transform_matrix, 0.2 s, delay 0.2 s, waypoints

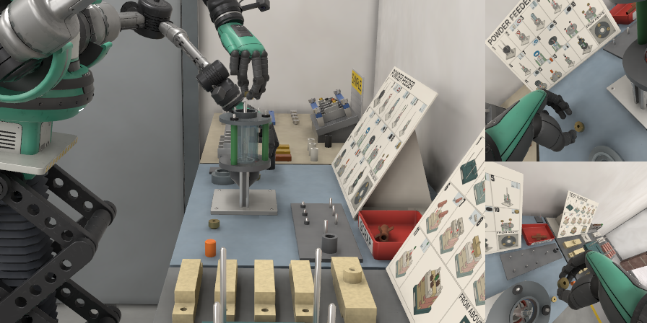R 466 -48 259, -2 0 -100, 55 -84 -1, 13, tips 15 32 124, 24 61 125, 7 61 125, -10 42 56, -22 41 51. L 486 204 59, 1 1 -100, -100 1 -1, 28, tips 15 -25 125, 24 -68 125, 6 -68 125, -10 -40 66, -21 -39 60. Base. Camera 455 -1383 475, 0 97 -26, 100 0 1
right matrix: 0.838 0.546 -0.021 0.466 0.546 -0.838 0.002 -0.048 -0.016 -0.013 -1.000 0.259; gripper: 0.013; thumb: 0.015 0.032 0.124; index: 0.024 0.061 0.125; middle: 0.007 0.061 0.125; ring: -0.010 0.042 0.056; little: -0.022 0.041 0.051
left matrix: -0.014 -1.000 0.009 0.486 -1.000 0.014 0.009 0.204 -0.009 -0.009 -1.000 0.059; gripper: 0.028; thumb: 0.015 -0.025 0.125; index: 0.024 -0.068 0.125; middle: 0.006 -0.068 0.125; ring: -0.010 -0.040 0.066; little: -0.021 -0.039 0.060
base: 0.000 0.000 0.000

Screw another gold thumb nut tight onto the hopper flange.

right matrix: 0.914 0.405 -0.009 0.496 0.405 -0.914 0.009 0.012 -0.005 -0.011 -1.000 0.249; gripper: 0.001; thumb: 0.017 0.049 0.118; index: 0.023 0.053 0.122; middle: 0.006 0.053 0.122; ring: -0.011 0.042 0.056; little: -0.021 0.041 0.052
left matrix: -0.015 -1.000 0.012 0.486 -1.000 0.015 0.005 0.204 -0.006 -0.012 -1.000 0.059; thumb: 0.015 -0.025 0.124; index: 0.023 -0.067 0.126; middle: 0.006 -0.068 0.126; ring: -0.010 -0.040 0.067; little: -0.022 -0.039 0.059
